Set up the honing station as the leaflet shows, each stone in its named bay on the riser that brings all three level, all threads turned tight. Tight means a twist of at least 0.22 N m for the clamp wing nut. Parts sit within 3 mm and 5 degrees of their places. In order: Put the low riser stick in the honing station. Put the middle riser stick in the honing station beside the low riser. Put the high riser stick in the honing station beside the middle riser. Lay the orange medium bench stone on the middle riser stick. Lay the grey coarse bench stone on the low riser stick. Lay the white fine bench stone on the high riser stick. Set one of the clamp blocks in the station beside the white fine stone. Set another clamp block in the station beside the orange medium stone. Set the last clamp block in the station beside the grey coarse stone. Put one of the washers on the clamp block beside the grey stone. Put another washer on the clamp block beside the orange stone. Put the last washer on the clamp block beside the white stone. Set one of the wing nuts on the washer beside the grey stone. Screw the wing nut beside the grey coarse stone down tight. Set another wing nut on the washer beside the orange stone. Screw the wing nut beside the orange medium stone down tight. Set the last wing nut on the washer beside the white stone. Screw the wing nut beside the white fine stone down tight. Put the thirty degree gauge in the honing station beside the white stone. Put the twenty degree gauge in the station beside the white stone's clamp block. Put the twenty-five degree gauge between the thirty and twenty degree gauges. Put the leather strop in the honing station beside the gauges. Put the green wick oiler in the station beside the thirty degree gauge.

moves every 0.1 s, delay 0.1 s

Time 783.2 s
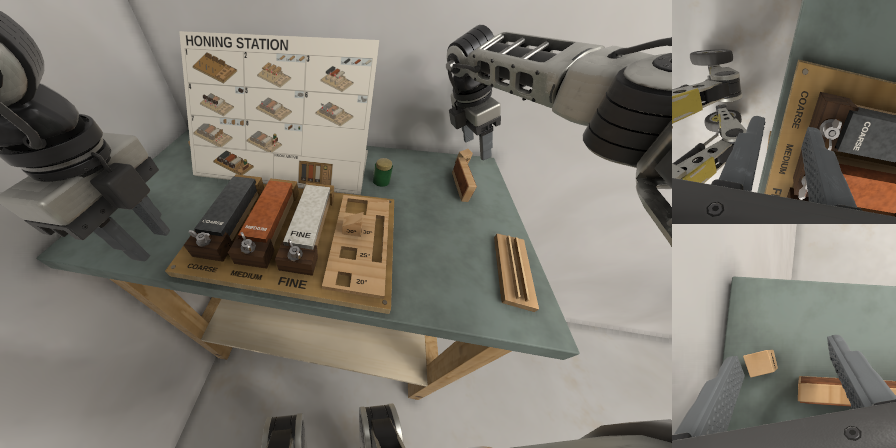C548 R586579380546589505514499401070e578525308 L436566298501600501518499598032e379508252 E495548

R500500501 L469498489e489516471
L480499493
L490500497
hold
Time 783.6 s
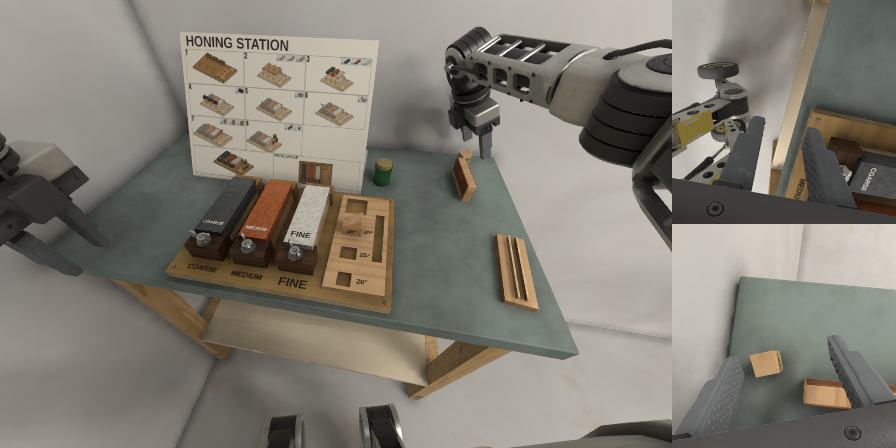C548 R586579381547588507515500401070e577526308 L422565293500600501518499598032e373516239 E495548

hold
hold
R499504501501501500500
R498510503501503500500
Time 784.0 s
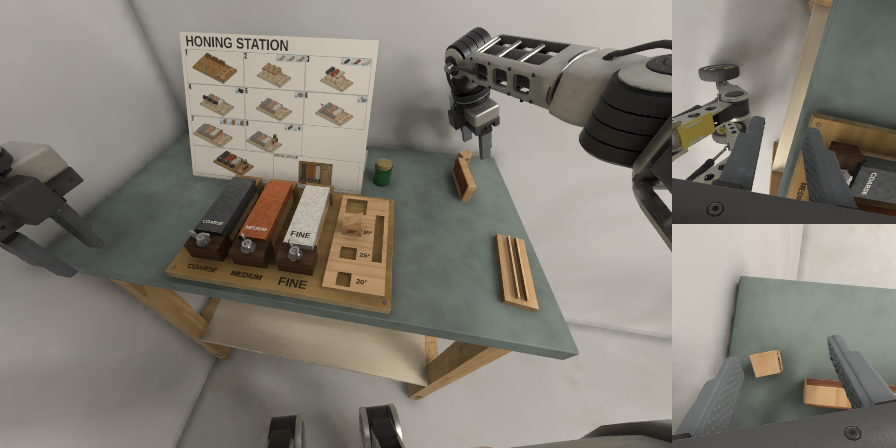C548 R586580381547588507515500401070e577526308 L421565292500600500518500598032e373516238 E495548

R498518502
R499523501
R501520500
R500513500
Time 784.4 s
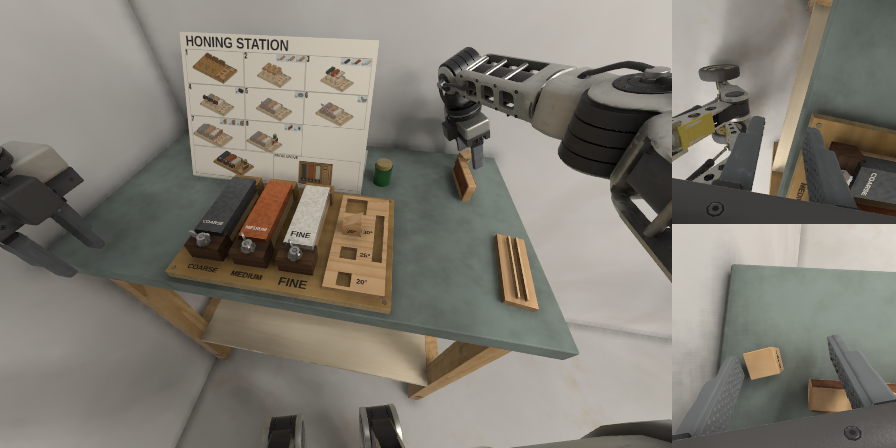C548 R585588382547588506513500401070e574530309 L421565292500600500518500598032e373516238 E495548

R500506500
hold
hold
R500500500500500501460
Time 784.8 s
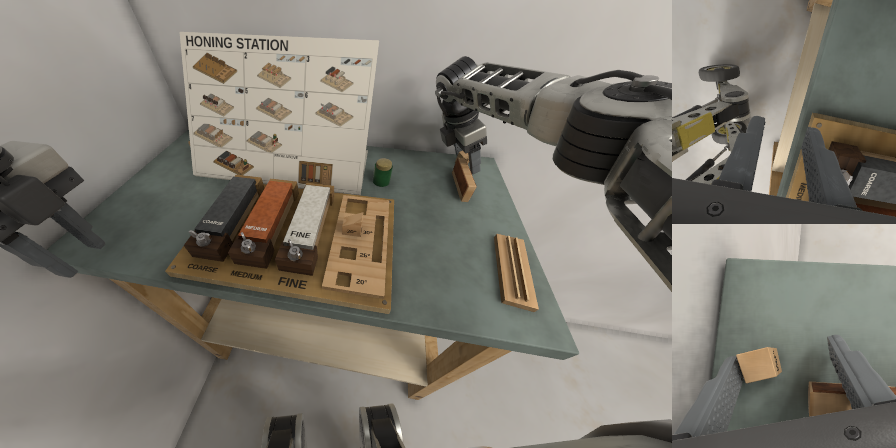C548 R585590382547588507513501401070e574531309 L421565292500600500518500598032e373516239 E495548

R500500500500500501460
R500500500500500500460
R500500500500500500471
hold
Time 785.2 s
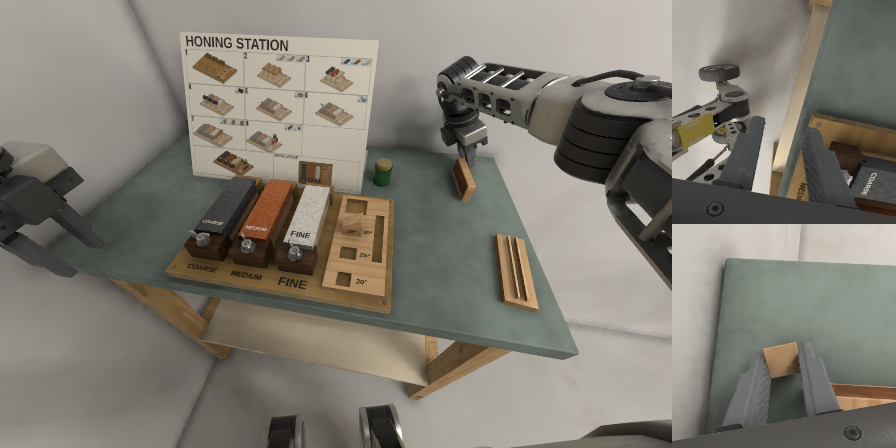C548 R585590382546588507513501401023e574531309 L421565292500600500518500598032e373516239 E495548

hold
hold
hold
R500493500
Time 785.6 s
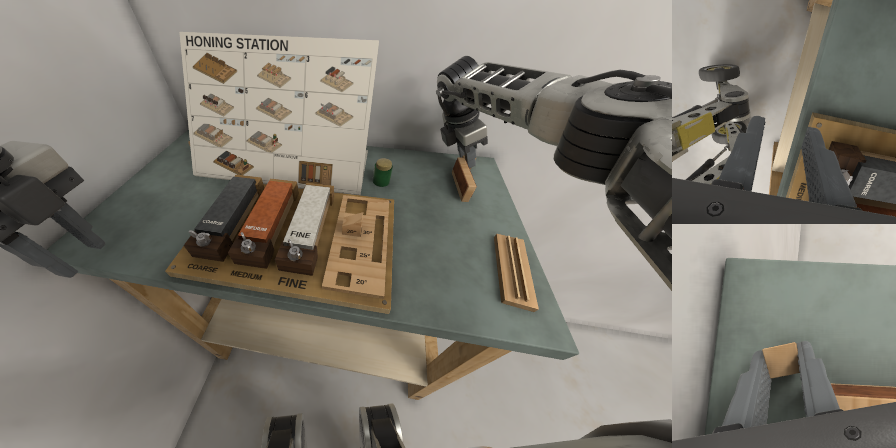C548 R585590382546589507513501401023e574531309 L421565292500600500518500598032e373516239 E495548

R500485500
R500475500
R498468499
R492464492500501500500
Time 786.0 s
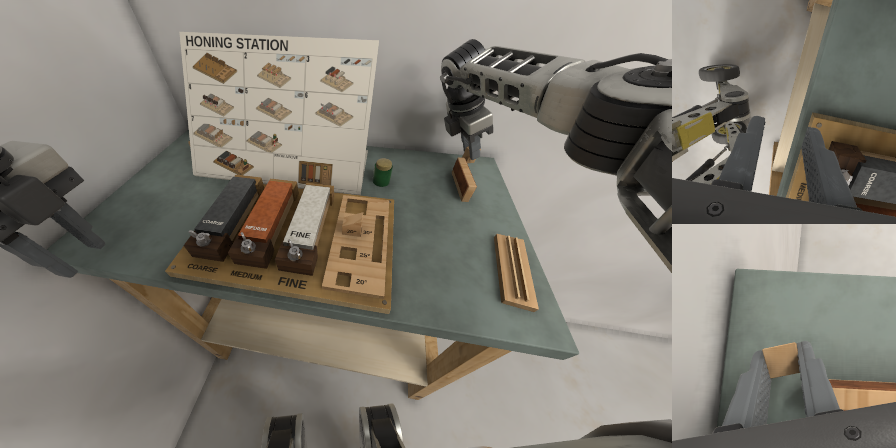C548 R585582382546589507513501401023e575528308 L421565292500600500518500598032e373516238 E495548

R483465482499502499500
R472476470499503499500
R462489460500504500500
R458497455500505500500
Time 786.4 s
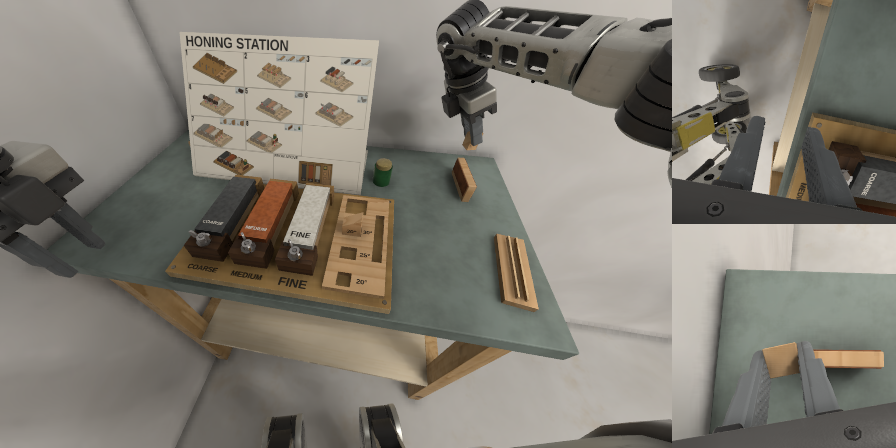C548 R575570372547588505510501400023e581520306 L421565292500600500518500598032e373516239 E495548

R456500453499506501500e505489496
R455501453499506501500e496477497 L499500500
R454501453499506500500e487470498
R455501452499506500500e483475500
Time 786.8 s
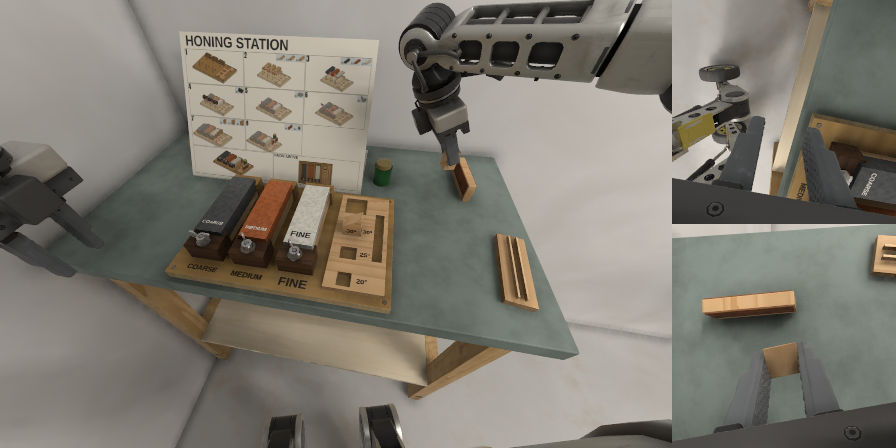C548 R556569352547588502502501400023e585513303 L421565292500600500518500598032e373516238 E495548

R455501453499505500500e482483501
R455501453499505501500e476483502
R454501453499506501500e473487503
R454501453500506500500e470492504
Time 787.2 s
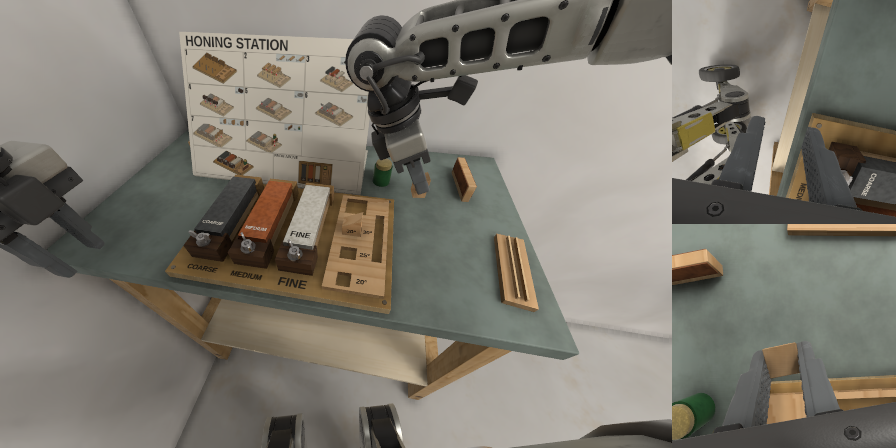C548 R537569331547588498495500400023e576504304 L421565292500600500518500598032e373516238 E495548

R455501453500505500500e468495504
R455501453499505501500e465497503
R456502454499505501500
R460506459499505500500
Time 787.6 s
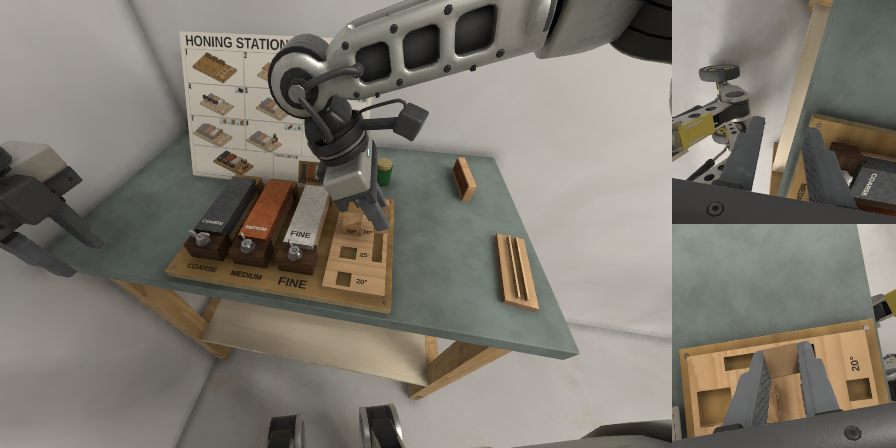C548 R517569310547588494487500401023e562501305 L421565292500600500518500598032e373516238 E495548

R467512466499504500500
R479519479
R490523491500501501500
R497522497
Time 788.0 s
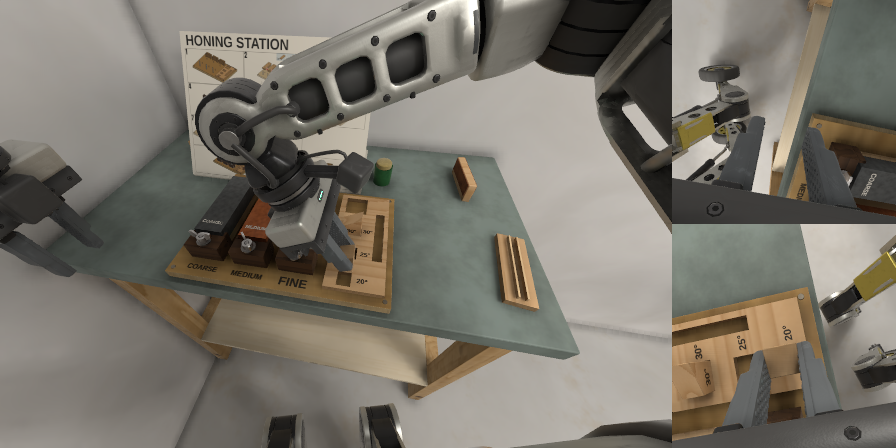C548 R505575298547588492482500402023e548503306 L421565292500600500518500598032e373516238 E495548

R500517500
R500509500
hold
hold
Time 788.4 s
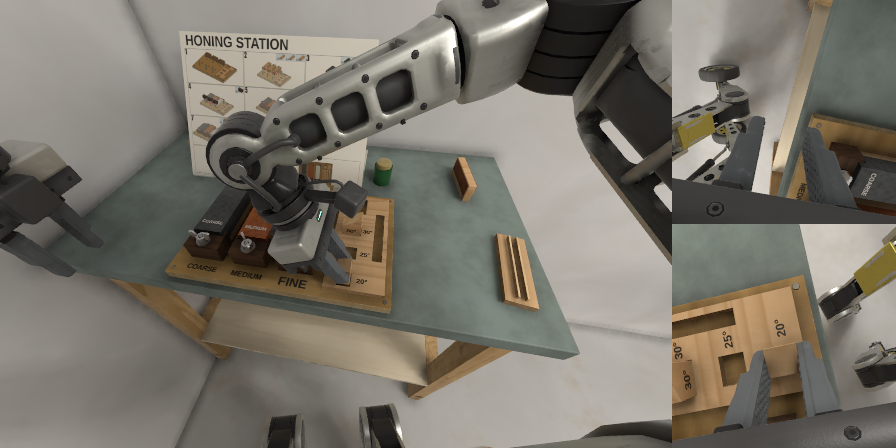C548 R505581297546588491482500402023e547507307 L421565292500600500518500598032e373516238 E495548

hold
R500502501500500499500
R500504501499499498500
R500505500499499498500
R500506500
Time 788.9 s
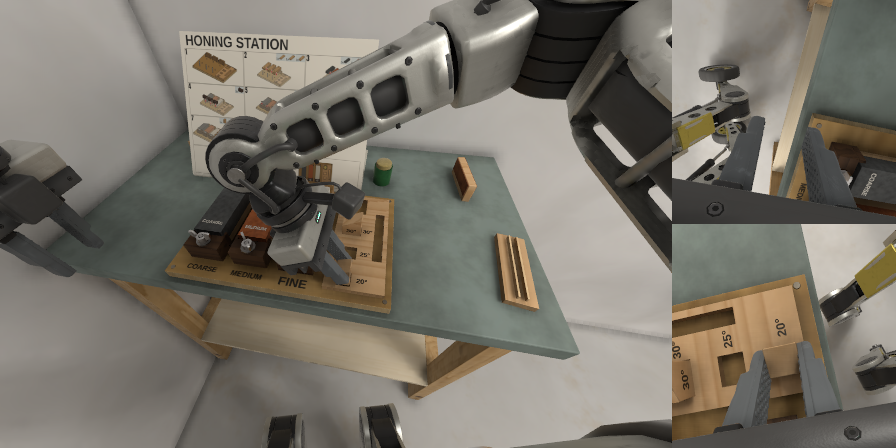C548 R505582298548587491483499402023e546508307 L421565292500600500518500598032e373516238 E495548

R500507500
R500508500
R500505500
R500502500
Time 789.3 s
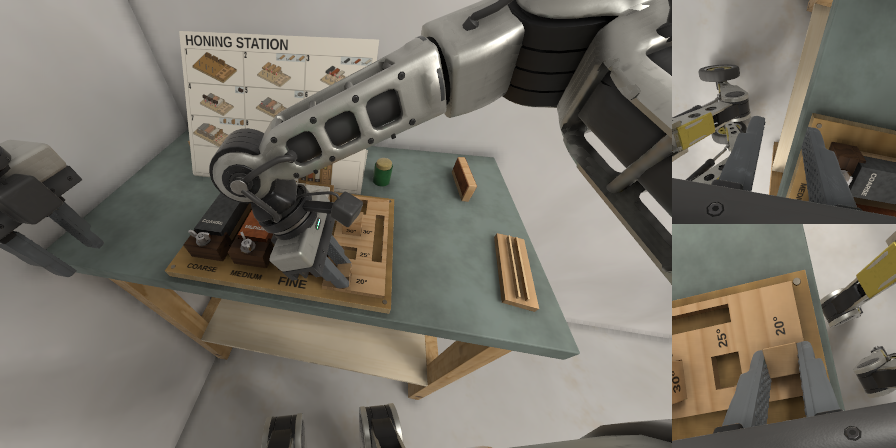C548 R505585298548587491483499401023e545510307 L421565292500600500518500598032e373516238 E495548

hold
hold
R500501500500500500510
R500501500500500500509
R500501500
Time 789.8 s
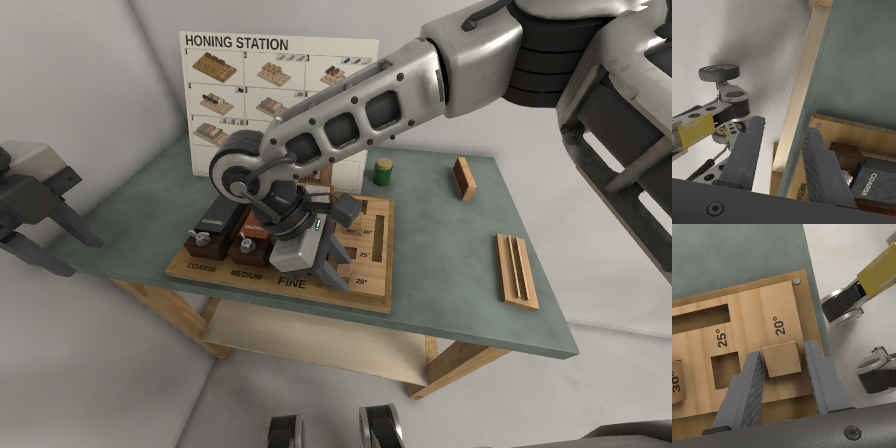C548 R505585298548587491483500401033e545510307 L421565292500600500518500598032e373516238 E495548

hold
R500496500
R500489500
R500480500
R500471500
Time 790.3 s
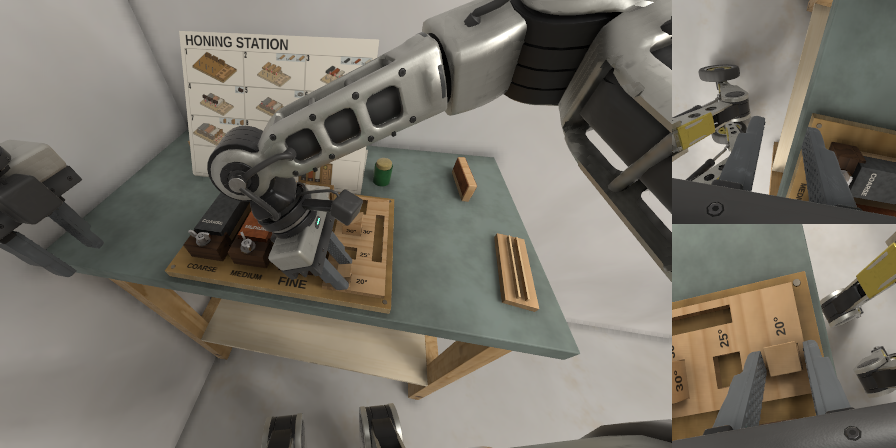C548 R505583298548587491483500401032e545509307 L421565292500600500518500598032e373516238 E495548

R510470501500500502500
R527476503501500506500
R541485505502500509500e559484494
R549491506502500511500
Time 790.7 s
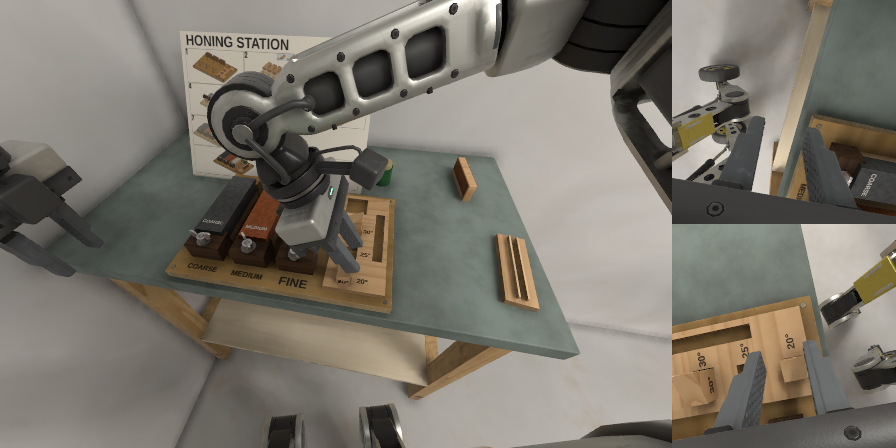C548 R510572298545589492483500401032e555502306 L421565292500600500518500598032e373516238 E495548

R552494506502500511500
R552495506502500511500
R552495506502500511500
R553495506502500511500
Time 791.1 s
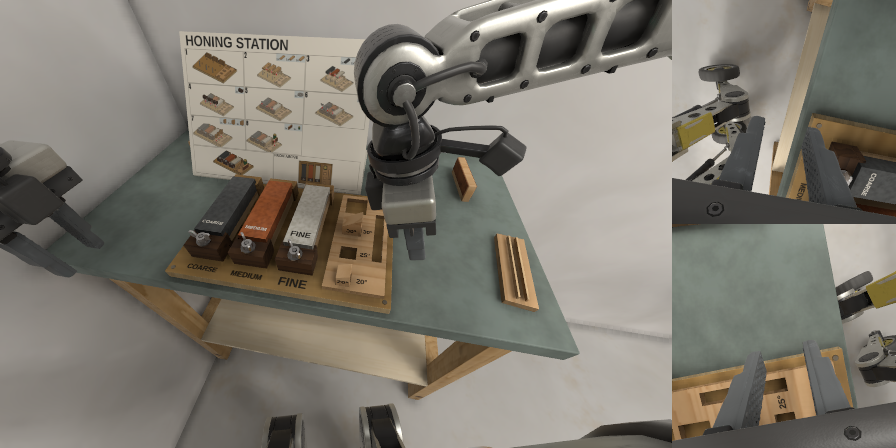C548 R532569301528596495483500401032e587501298 L421565292500600500518500598032e373516238 E495548

R553495506501500511500e565520450
R552495506501500511500e556523445
R547495505502501510500
R540496504502501508500
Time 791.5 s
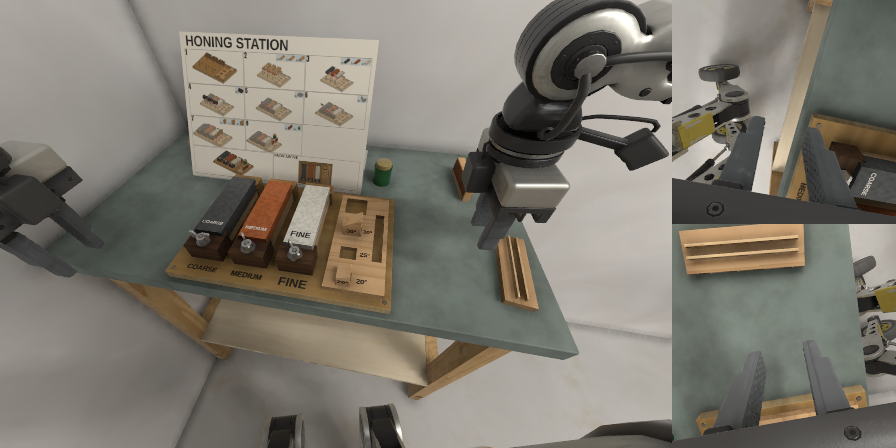C548 R555566304510599498484500401032e616510277 L421565292500600500518500598032e373516238 E495548

R529497503501500505500
R519498502500500503500
R511499502500500502500
hold
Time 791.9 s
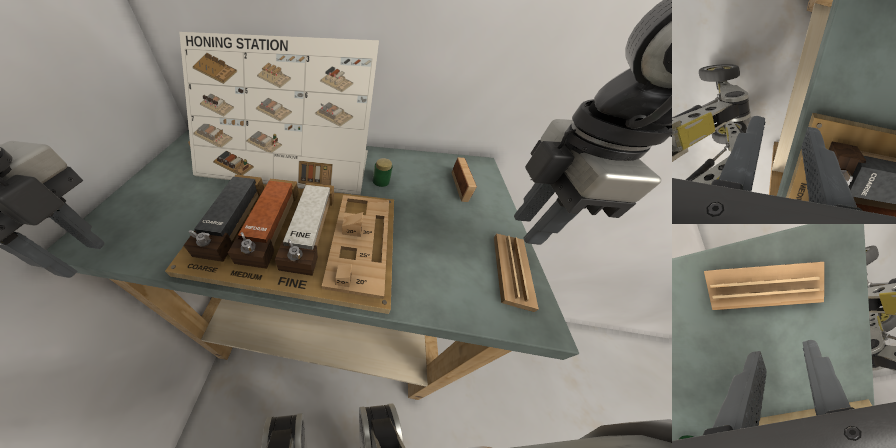C548 R569565305501600500483500401032e626519262 L421565292500600500518500598032e373516238 E495548

hold
R500500500
hold
B500500498
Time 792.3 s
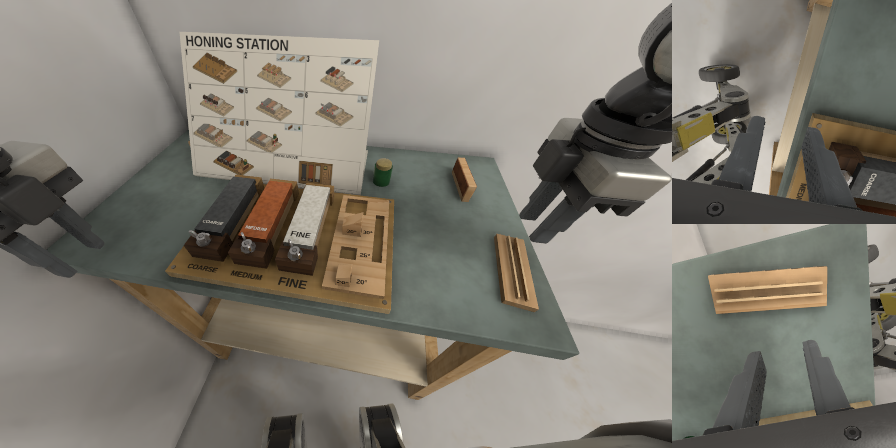C548 R570565305500600500483500401032e626519261 L421565292500600500518500598032e373516238 E495548

B500500490
B500500478
L501500500 B500500466
R501500500 B500500457
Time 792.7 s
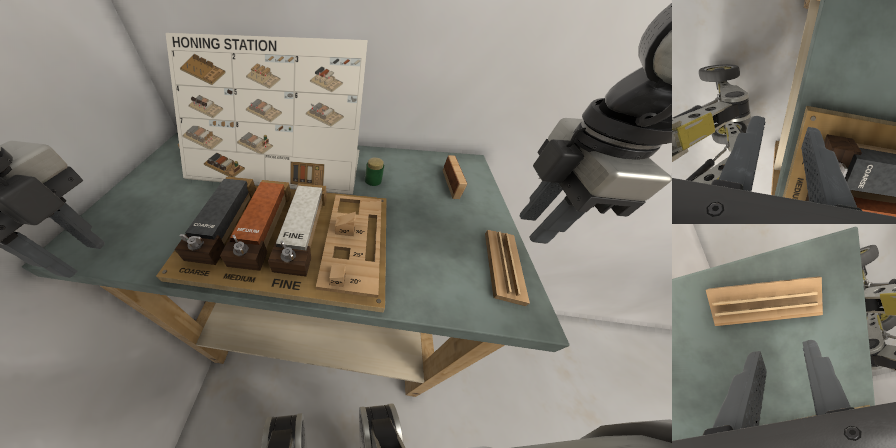C548 R570565305500600500483500401032e626519262 L421565292500600500518500598032e373516237 E495548

L501500501 B500500448
B500500439
B500500433
R501500499500501500500 B500500428
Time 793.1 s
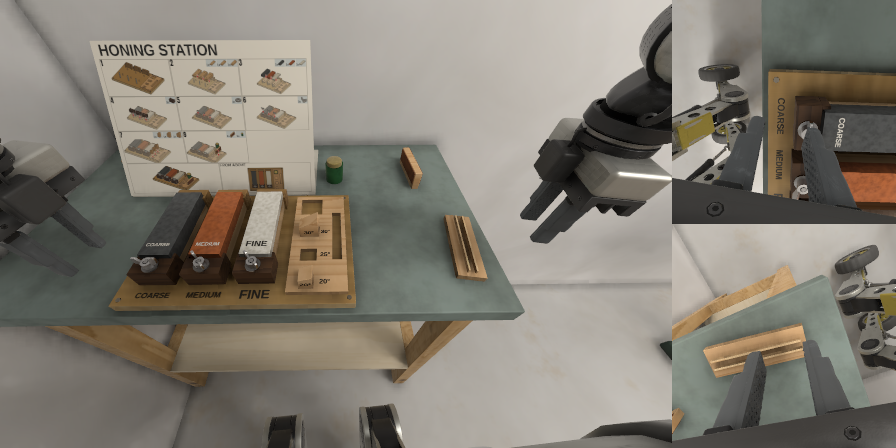C548 R570565305500600500483500401032e625519264 L421565293500600500518500598032e373516235 E495548

B500500425
B500500423
B500500424
B500500426
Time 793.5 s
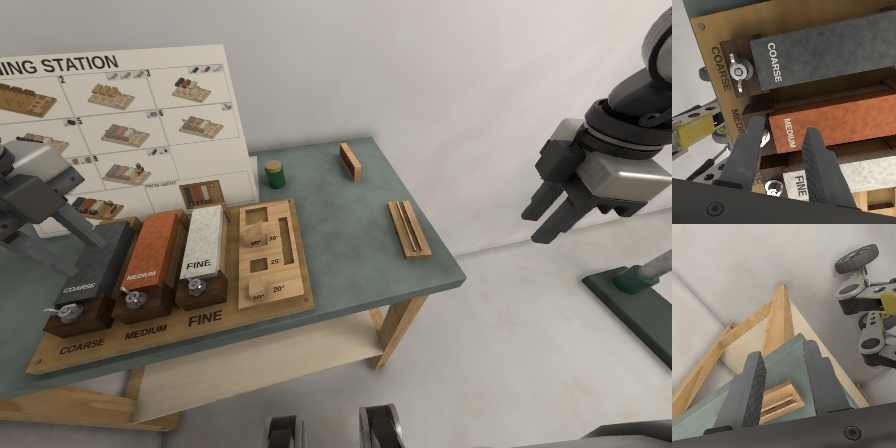C548 R571565305500600500482500402032e625520264 L421565293500600500518500598032e373516235 E495548

B500500430
B500500435
B500500441
R499500500 B500500449
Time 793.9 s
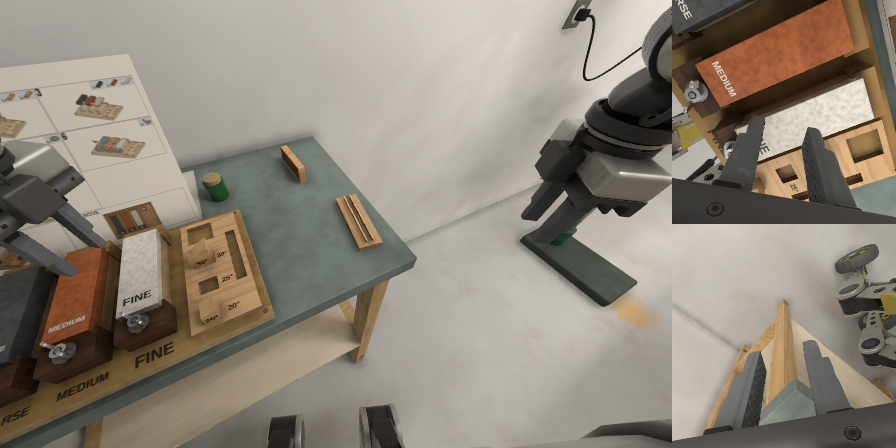C548 R571565305500600500482500402032e625520263 L421565293500600500518500598032e373516236 E495548

B500500459
B500500470
B500500481
R499500501500499500500 L499500499 B500500492
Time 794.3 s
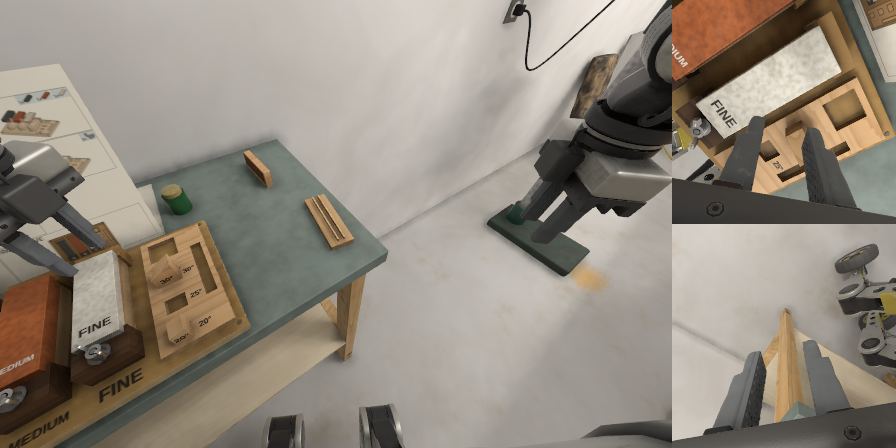C548 R570565305500600500482500402032e626520261 L421565293500600500518500598032e373516238 E495548

hold
hold
hold
hold
E507499
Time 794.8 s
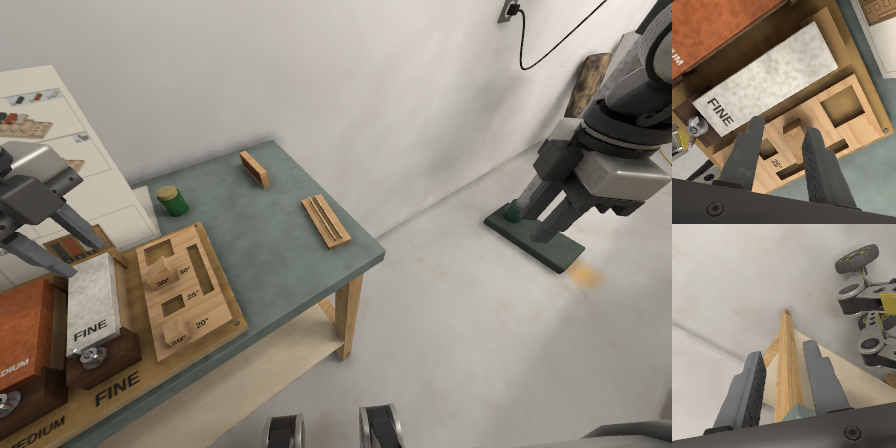C548 R570565305500600500483500401032e626519260 L421565292500600500518500598032e373516238 E495548

E529495
E561491
E590486
E604484
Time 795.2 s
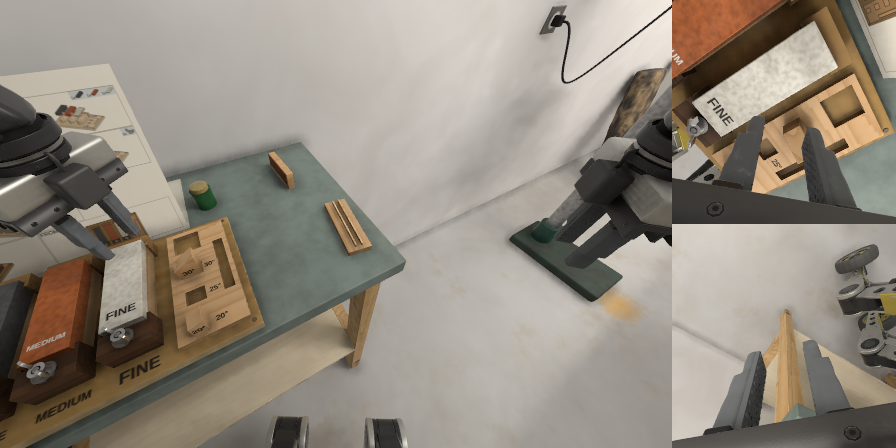C547 R581566293500600500468500405032e630520240 L432566304500600500533500594032e376517258 E504547

E599484
E575488
hold
hold
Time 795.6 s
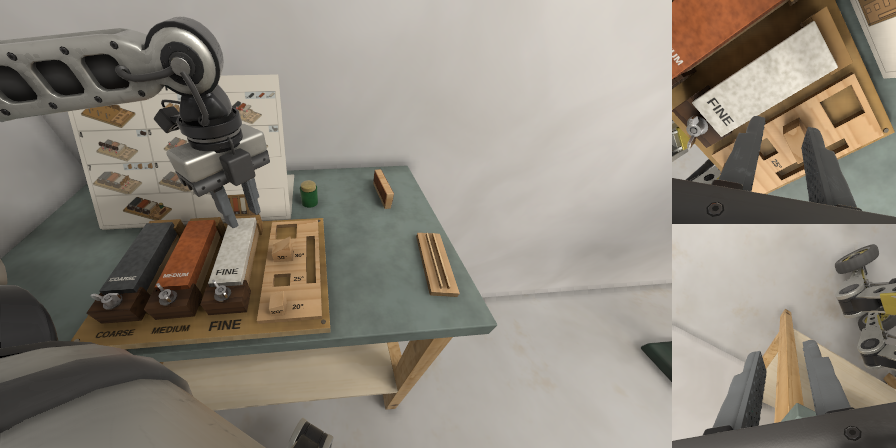C543 R600567256500600500434500425032e624521189 L466567324500600500567500574032e397518303 E527543

hold
hold
hold
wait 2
L490500502499494499500
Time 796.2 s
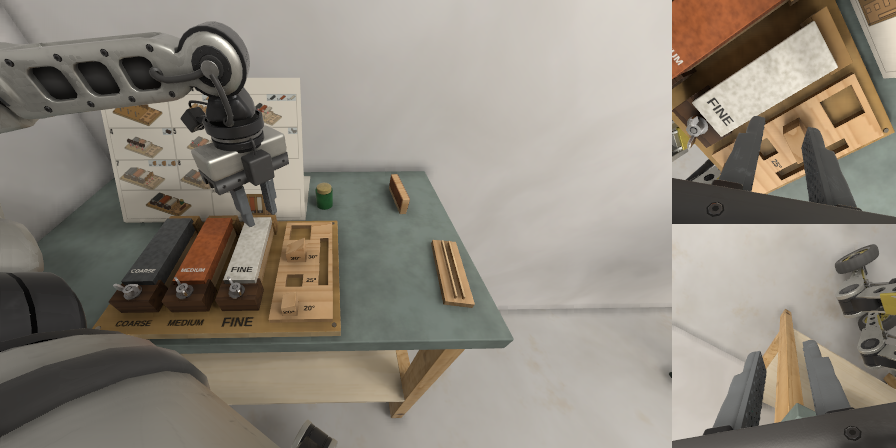C543 R601567252500600500431500428032e622521184 L470567325500600500570500571032e400518307 E529543

L479501505498488498505
L467502508498481496500
L459502511497476495508
L455502512497474495500
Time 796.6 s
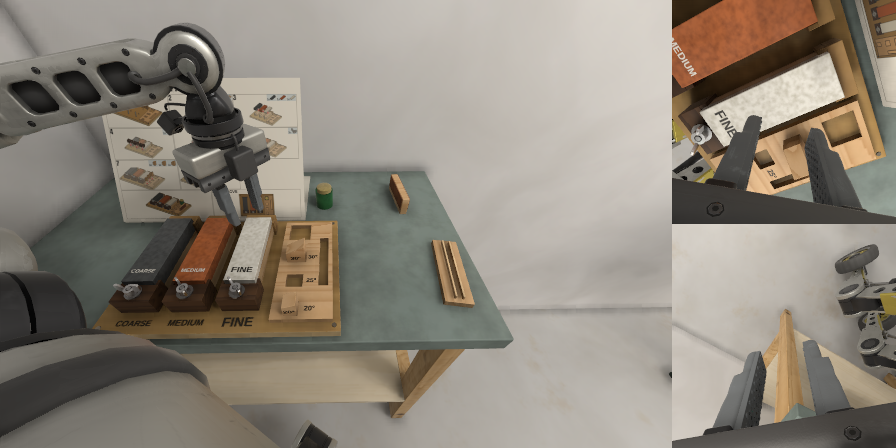C543 R601567252500600500431500428032e622521184 L461568327504600498557499582037e394525301 E529543

L455502512497474495503
L456502512498474495500
L456502512499474495504
L455502513500474495500e492514473
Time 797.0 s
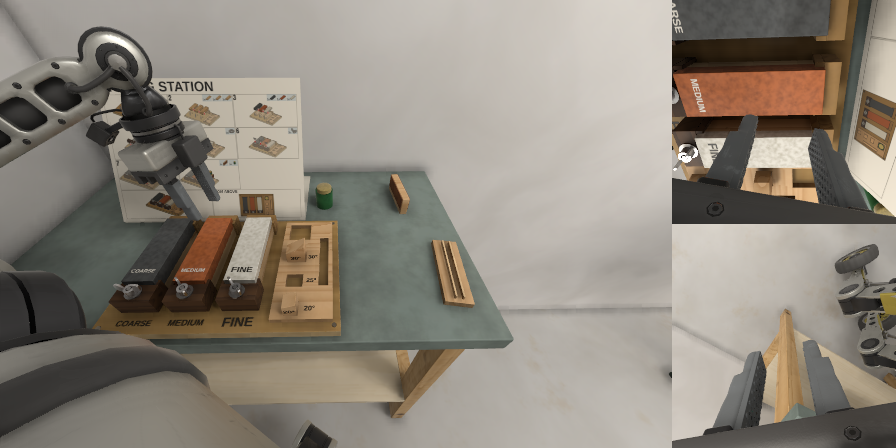C543 R601567252500600500431500428032e623521184 L442568333513599497520500598043e386539287 E529543

L455502513500473495503e492503474
L455501513501474495500e492498474
L455501514502474494503
L455501515502474494500e496499482
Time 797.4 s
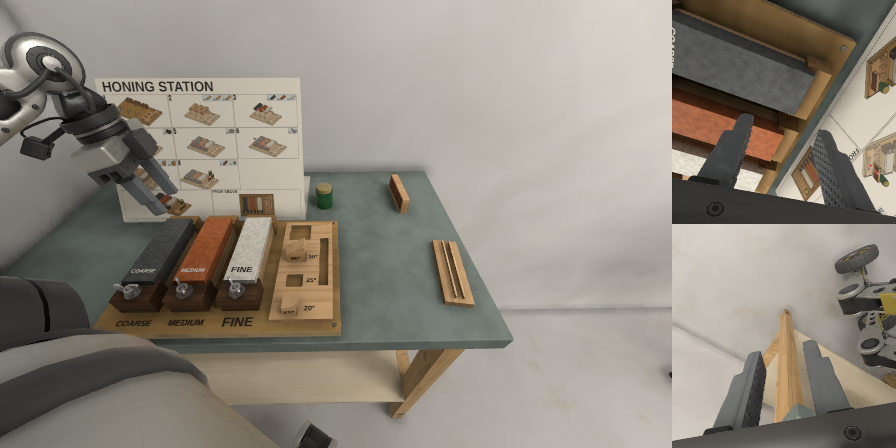C543 R601567252500600500431500428032e622521184 L422569338522597505479500598050e382543275 E529543

L454501515502474495503
L454501514503474496500
L454502514504473496504
L454502515504473496500e500505493
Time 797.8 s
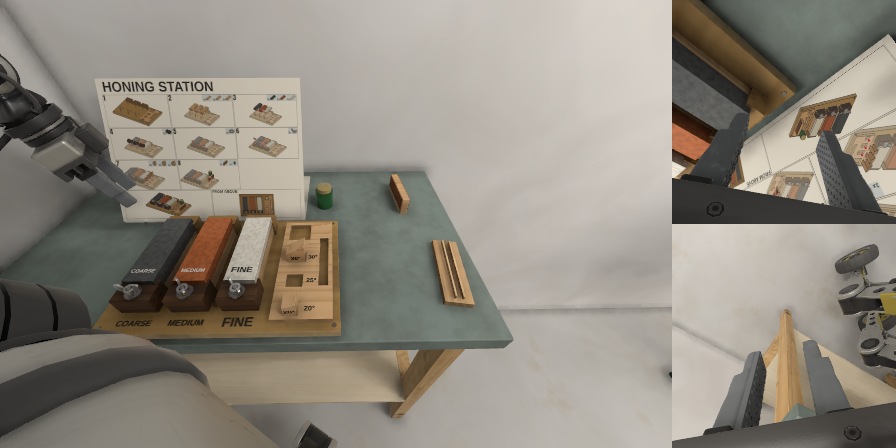C543 R601567252500600500431500428032e622521184 L401569345526595518443500582056e381543268 E529543

L453501515505474496503e500504497
L453501515505474497500e500502499
L453502516505474498504e500500502
L455503524506476498500e501498510
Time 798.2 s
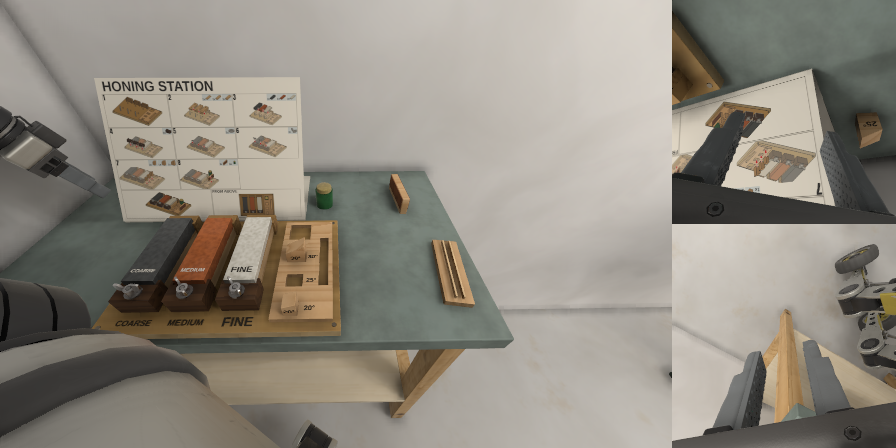C543 R601567252500600500431500428032e623521184 L380570351521592534415501552063e381544266 E529543

L459504532505478499504e502493521
L472506545503485500500e506487536
L486510553502493500503
L495514550
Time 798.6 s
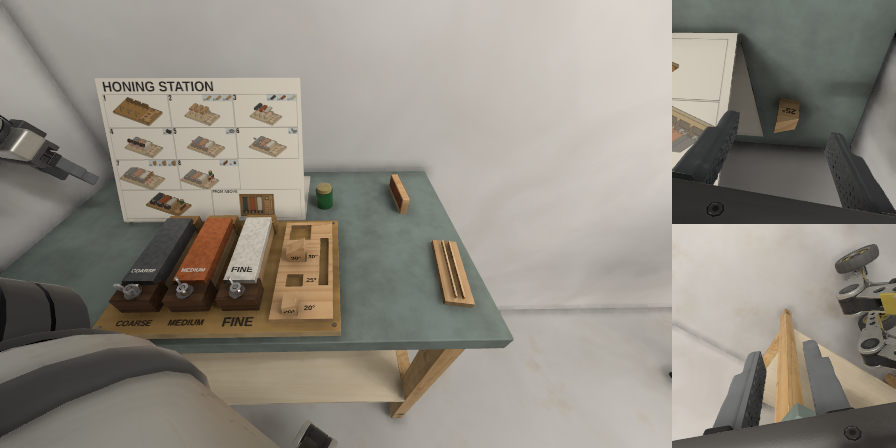C543 R601567252500600500431500428032e623521184 L363572365511589545403501523071e382541275 E529543

L499518540501499501500
L500517524
L500514510
L501508503
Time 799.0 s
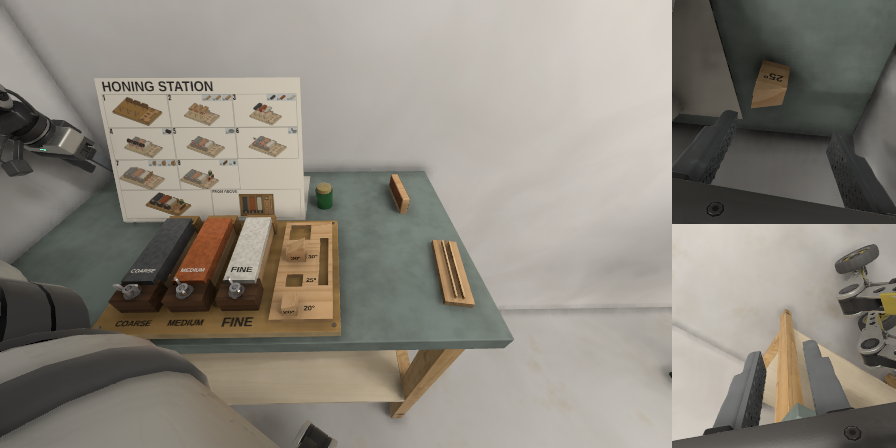C543 R601567252500600500431500428032e622521184 L361579382510588546402501520074e388533292 E529543

L501503501
hold
hold
L501504501
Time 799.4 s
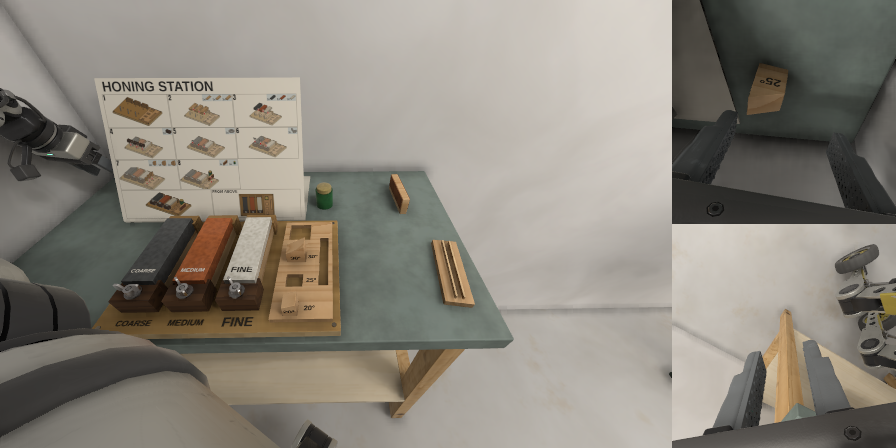C543 R601567252500600500431500428032e622521184 L361581382510588546402500520074e388533293 E529543

L501510501500501501500
L501517501
L501522500
L500520500
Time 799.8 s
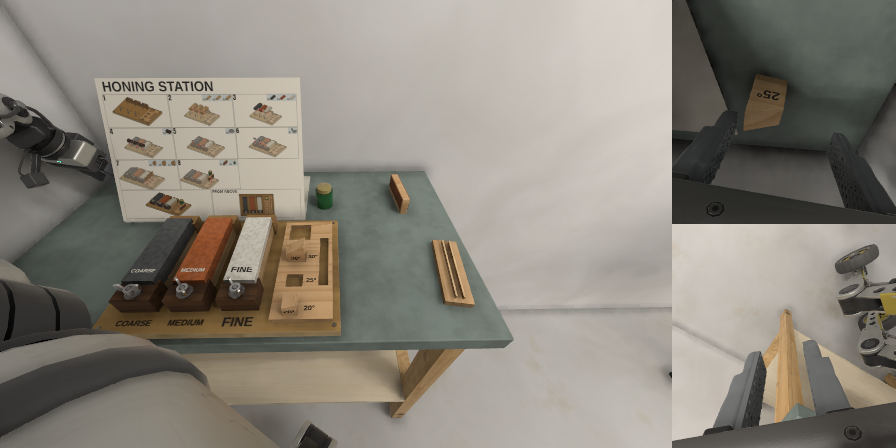C543 R601567252500600500431500428032e622521184 L361587383509588546402499521074e389533293 E529543

L500513500
L500506500
hold
hold
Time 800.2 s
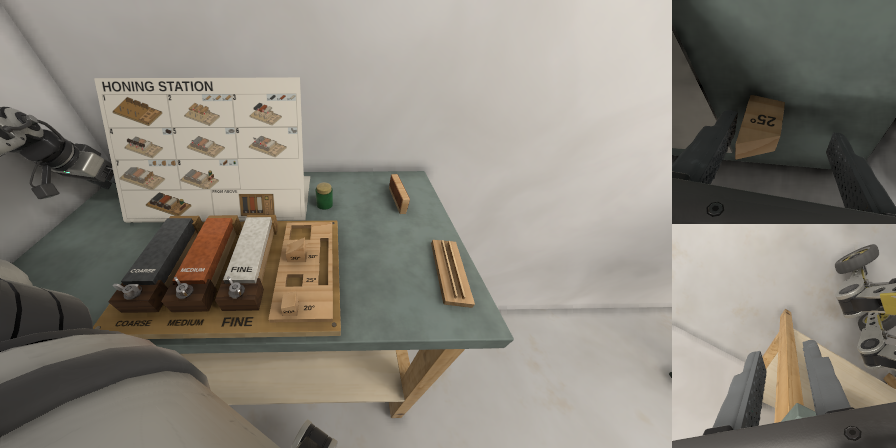C543 R601567252500600500431500428032e622521184 L361592383509588546402499521074e389533294 E529543

L500500500500500500460
L500500500500500500460
L500500500500500500460
L500500500500500500466
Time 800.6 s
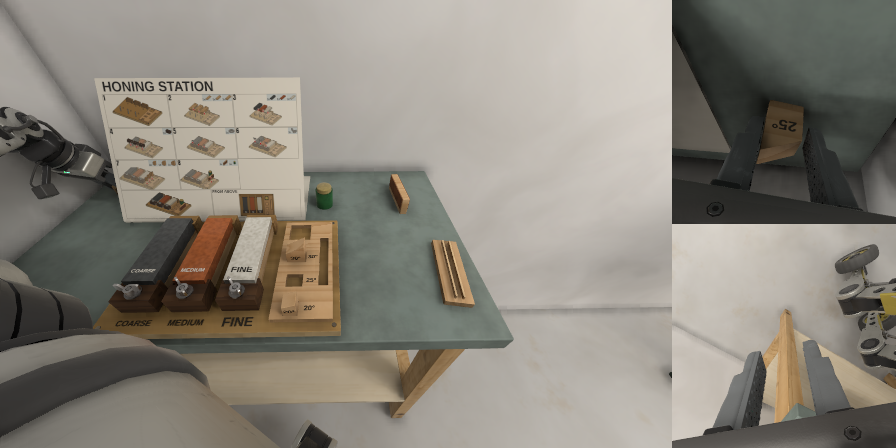C543 R601567252500600500431500428032e622521184 L361592383509588546402499521034e389533294 E529543

hold
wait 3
L500488500
L501476497500500499500
L502470485
